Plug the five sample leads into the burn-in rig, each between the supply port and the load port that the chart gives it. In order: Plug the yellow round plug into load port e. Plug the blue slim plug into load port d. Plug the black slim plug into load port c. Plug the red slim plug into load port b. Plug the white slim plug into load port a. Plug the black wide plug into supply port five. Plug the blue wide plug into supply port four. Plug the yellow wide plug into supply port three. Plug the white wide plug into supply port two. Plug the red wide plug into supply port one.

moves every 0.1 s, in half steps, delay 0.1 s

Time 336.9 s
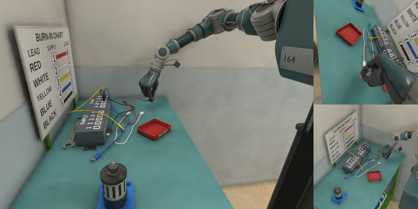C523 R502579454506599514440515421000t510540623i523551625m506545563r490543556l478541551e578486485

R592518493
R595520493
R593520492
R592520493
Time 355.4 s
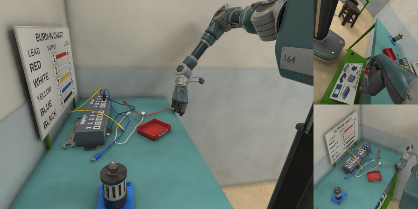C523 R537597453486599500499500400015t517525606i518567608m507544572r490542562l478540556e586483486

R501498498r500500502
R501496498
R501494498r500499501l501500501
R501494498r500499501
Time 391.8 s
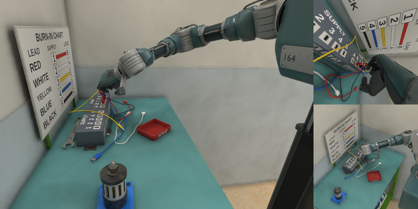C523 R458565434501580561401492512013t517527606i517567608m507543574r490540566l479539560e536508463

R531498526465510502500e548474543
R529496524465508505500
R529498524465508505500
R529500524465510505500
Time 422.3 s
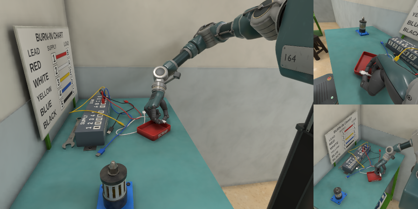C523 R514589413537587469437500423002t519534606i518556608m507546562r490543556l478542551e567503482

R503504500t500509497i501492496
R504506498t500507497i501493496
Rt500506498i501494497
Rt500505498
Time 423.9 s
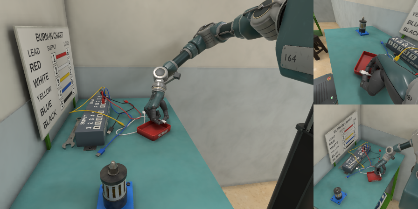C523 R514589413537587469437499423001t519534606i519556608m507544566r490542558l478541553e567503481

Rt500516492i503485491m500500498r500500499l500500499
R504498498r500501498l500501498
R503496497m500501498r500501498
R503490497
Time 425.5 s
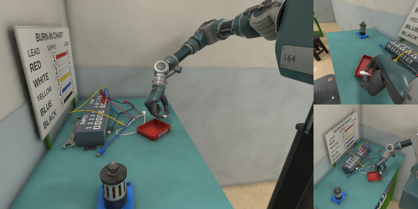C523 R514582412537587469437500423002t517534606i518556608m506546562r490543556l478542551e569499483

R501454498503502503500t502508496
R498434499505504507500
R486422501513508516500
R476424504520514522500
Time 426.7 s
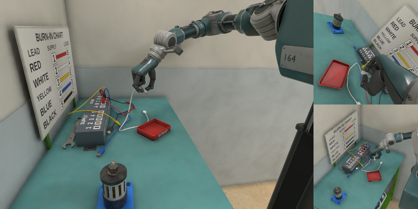C523 R491558418496600503420499441002t518534606i519556608m506546562r490543556l478542551e573490484

R443500512530518520500t502514492i503486491e459536487
R440500512532518521500t502516491i503485490e457542483
R441498511532516521500t503517490i504484489e454544477
R444502511533518517500
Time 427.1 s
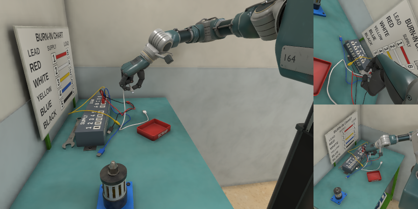C523 R476557422482594527412497452001t518535606i519556608m506546562r490543556l478542551e562501480

R441500511533518517500
R443502509534516515500
R444504511533516514500
R447504510534518513500
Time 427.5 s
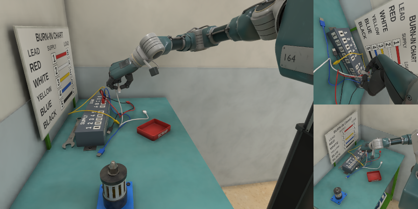C523 R464557425477585548408497461001t519535606i519556608m506546562r490543556l478542551e554509475

R450510510534518513500
R451518509535516511500
R453526510535516511500
R460534508536516510500
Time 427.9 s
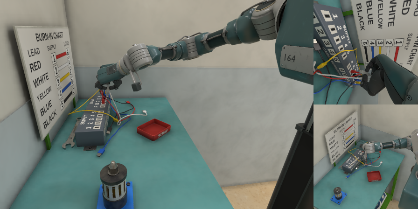C523 R453559428477569569404496472001t519535606i519556608m506546562r490543556l478542551e543517465

R471544504533516507500
R480548502529514506500
R492546501517508504500
R500538500
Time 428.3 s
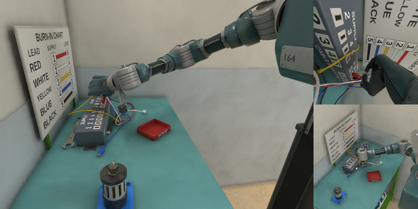C523 R446567430482551584402496482001t519535606i519556608m506546562r490543556l478542551e536526453

R504522501502500501500t501513493i503488493
R504508498t500508496i501492496r500500499l500500499
hold
hold
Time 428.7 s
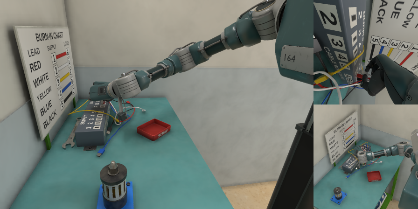C523 R446571430482550585402495482001t518534606i518556608m506546562r490543556l478542550e536528451

hold
hold
hold
hold
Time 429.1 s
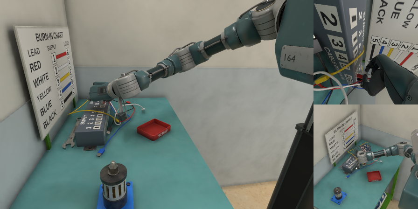C523 R446571430482550585402495482001t518534606i518556608m506546562r490543555l478542550e536528451

hold
hold
hold
hold
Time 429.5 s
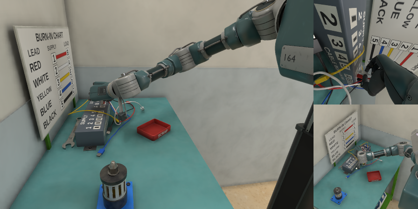C523 R446571430482550585402495482001t518534606i518556608m506546562r490543555l478542550e536528451

hold
hold
hold
hold
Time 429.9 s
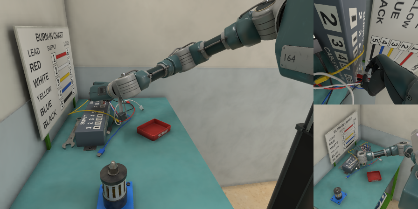C523 R446571430482550585402495482001t518534606i518556608m506546562r490543555l478542550e536528451

hold
hold
hold
hold
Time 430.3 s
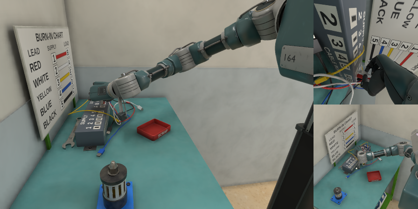C523 R446571430482550585402495482001t518534606i518556608m506546562r490543555l478542550e536528451

hold
hold
hold
hold
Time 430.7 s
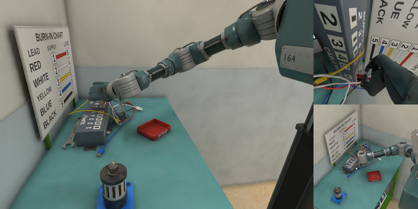C523 R446571430482550585402495482001t518534606i518556608m506546562r490543555l478542550e536528451

hold
hold
hold
hold
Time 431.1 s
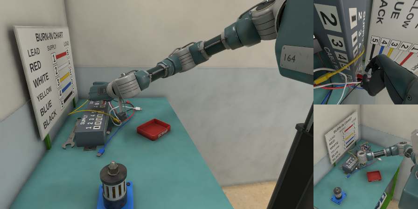C523 R446571430482550585402495482001t518534606i518556608m506546562r490543555l478542550e536528451

hold
hold
hold
hold
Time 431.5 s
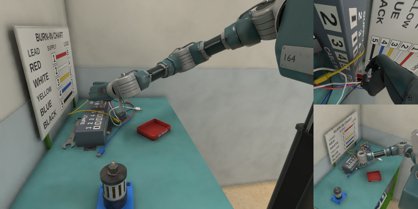C523 R446571430482550585402495482001t518534606i518556608m506546562r490543555l478542550e536528451

hold
hold
hold
hold
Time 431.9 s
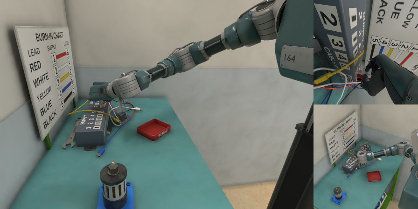C523 R446571430482550585402495482001t518534606i518556608m506546562r490543555l478542550e536528451

hold
hold
hold
hold
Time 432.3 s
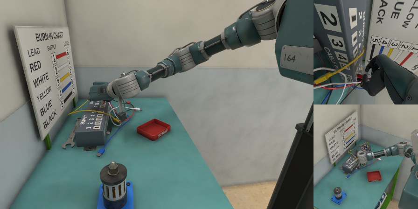C523 R446571430482550585402495482001t518534606i518556608m506546562r490543555l478542550e536528451

hold
hold
R504502498504502495500t500509496i502491495l501500501
R505506497508504491500e487498487
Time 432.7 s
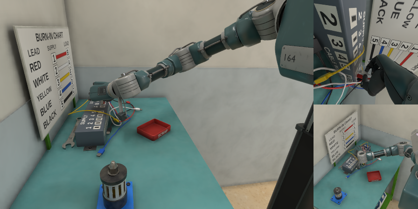C523 R446571430483549585402496482002t518534606i518556608m506546562r490543555l478542550e535528451

R504506495i502490494
R503504497
hold
hold
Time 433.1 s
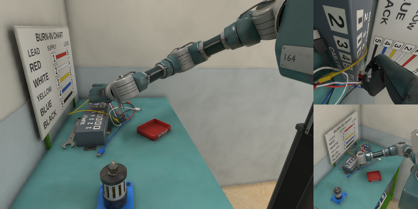C523 R447572430485547587401500484002t517534606i518556608m506546562r490543556l478542551e534528449

hold
R501500498503500503500
R501500498503502505500
R501500498502502507500
R501500498502500507500
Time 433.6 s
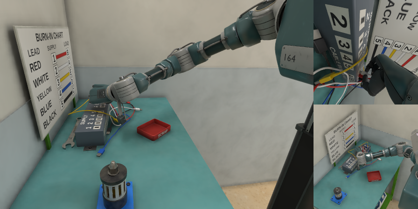C523 R447572430485546587401497484002t517534606i518556608m506546562r490543556l478542551e534529449

hold
R503502497
R503502497
R503502497
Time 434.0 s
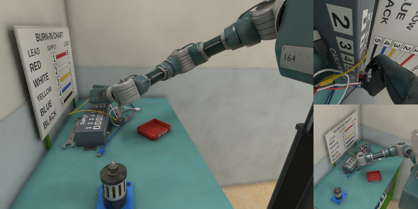C523 R446573430484545588401495484002t517534606i518556608m506546562r490543556l478542551e534529449

R503504500
R503504500t502512494i502489493
R503504500t503514493i503487492
Rt503515491i503485490
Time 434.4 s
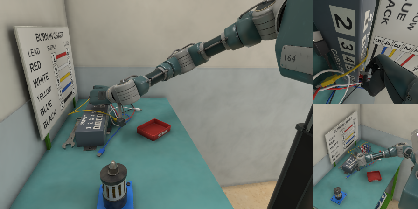C523 R447573430484545588401495484001t517534606i518556608m506546562r490543556l478542551e534529448

Rt504517490i504483489
Rt504519489i504482487
Rt504520488i504481486
hold
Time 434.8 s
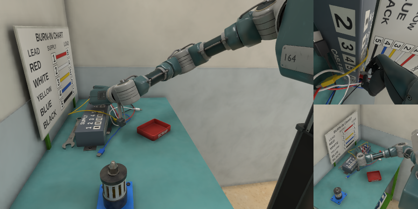C523 R447573430484545588401495484001t516535606i519556608m506546562r490543556l478542551e534530448

hold
hold
R501500498
R501498498500500503500
R503496500501502506500
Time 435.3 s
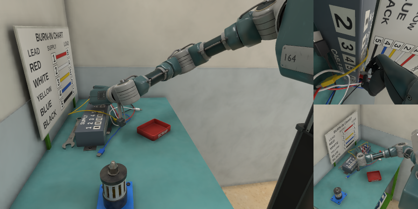C523 R446573430484545588401495484001t516535606i519556608m506546562r490543556l478542551e534530448

R503496500501502508500
R501496498499502510500t504518490i504483488
Rt503515492i503485490
Rt503513493i503487492
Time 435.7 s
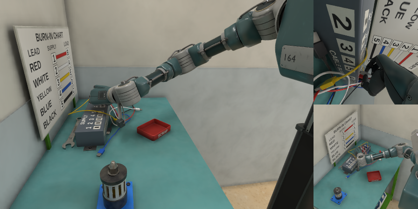C523 R446573430482545588402489485001t517535606i518556608m506546562r490543556l478542551e535530448

Rt503509496i502491495
hold
hold
hold
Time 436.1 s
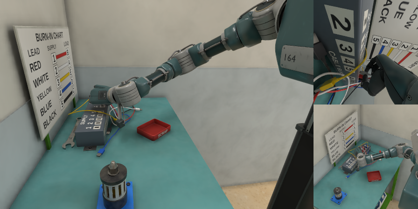C523 R446573430482544588402489485002t518534606i519556609m506546562r490543556l478542551e535530448

R504498498t502511495i502489494
Rt502512494i502488493
R504500498t502513493i501487491
R504502498t502514492i499486490
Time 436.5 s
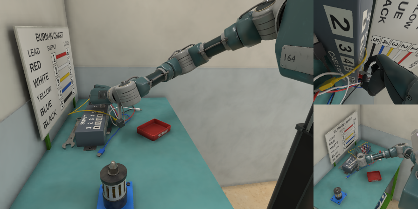C523 R447573430482545588402489485002t518534606i520556609m506546562r490543556l478542551e535530448

Rt502510495i502490494
R501502498t502508497i502492496
Rt502509496i502491495
R501502498t502511495i502490494
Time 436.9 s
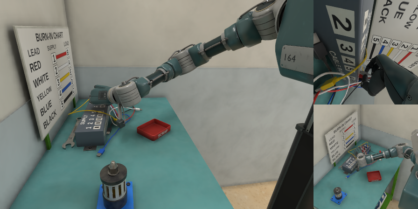C523 R447573430482544588402489485002t518534606i519556609m506546562r490543556l478542551e535530448

Rt502512494i502488493
Rt503513493i503487492
Rt503515492i503486491
hold
hold
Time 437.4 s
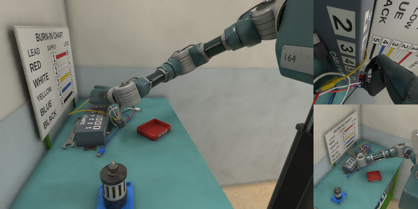C523 R447573430482545588402489485001t517534606i518556609m506546562r490543556l478542551e535530448

R503502500i503485490
hold
R503504500
Rt503516492
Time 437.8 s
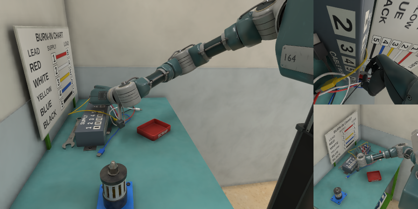C523 R446573430482545588402489485001t518534606i519556609m506546562r490543556l478542551e535530448

R504504498500500500500
R504506498
hold
hold
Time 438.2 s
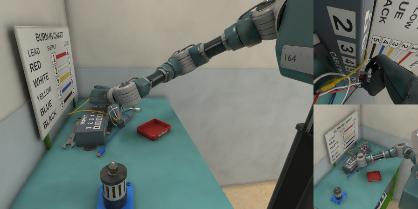C523 R447573430482545588402489485001t517535606i519556609m506546562r490543556l478542551e535531448

hold
hold
R504506498
R504508498t505519489i504481487
R504510498t505520488i504481486
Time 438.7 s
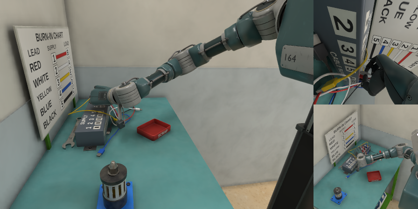C523 R447573430482545588402489485001t517535606i519556609m506546562r490543556l478542551e535531448

hold
R503510500
R504512498
hold
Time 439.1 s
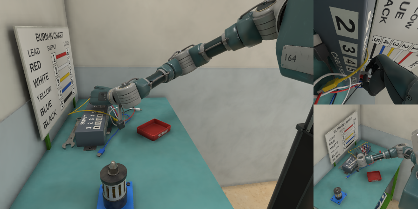C523 R447574430482545588402488485001t517535606i518556608m506546562r490543556l478542551e535531448

R504510498
hold
hold
R504512498t505521487i505480485
hold
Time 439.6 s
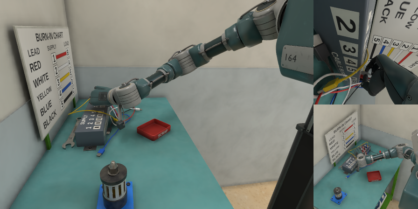C523 R447574430482545588402488486001t517535606i518556608m506546562r490543556l478542551e535531448

R504514498
R504514498t506521487
R504514498
R504516498
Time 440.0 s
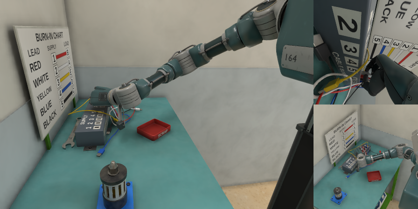C523 R447574430482545588402488486001t516535606i519556608m506546562r490543556l478542551e535531448

hold
R505512497
R505514497
hold
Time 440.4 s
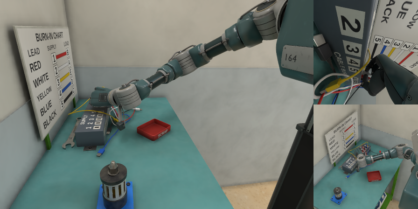C523 R447575430482545588402488486001t517535606i519556608m506546562r490543556l478542551e535531448

hold
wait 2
R505506497t503511495i502489494
R505500497t501500500i500499500
R504498498t500499500i500501500
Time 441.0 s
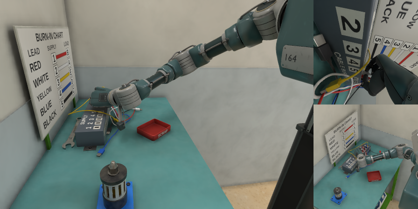C523 R447575430482545588402489486001t517535606i518557608m506546562r490543556l478542551e535531448

R504496498t500498500i500501500
R505494494t500497500i500501499
R505490488t500497501i500502500
R506486477t500494500i499508499m500499504r500498504l500499503
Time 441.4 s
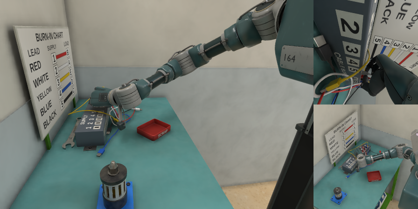C523 R447575429482545588402489485005t516532606i518560609m506546562r490543556l478542551e535531448

R508480465t501497500i499508499m500499506
R511476452t501498500i499505499r500498507l501498506e486498483
R515470448i500501500m500500506r500500504l500499503e484496482
R515464463493502499500i500499500m500500505r500500504l500500503e488492493
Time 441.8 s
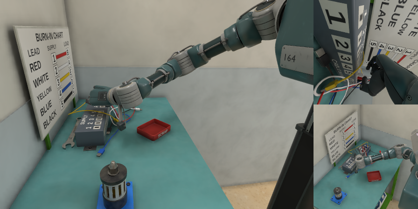C523 R449570420482545588402489485012t517528606i517567607m506544569r490541562l479540556e533531444

R510462482484504497500m500499505l500500502
R512466492475508495500r500500502
R517472489468510494500r500500502
R520478485464512496500m500500501l500500501
